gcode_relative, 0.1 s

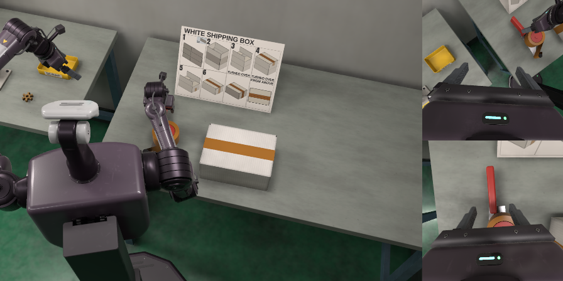R 568 -229 98, 32 -9 -94, -28 -96 0, 74. L 631 81 331, 20 -41 -89, -90 -44 0, 110. Base. Camera -593 -189 1639, 53 -11 -84, -17 -99 3

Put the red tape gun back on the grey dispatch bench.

T1 G91 G1 X0.1 Y0.3 Z0.5
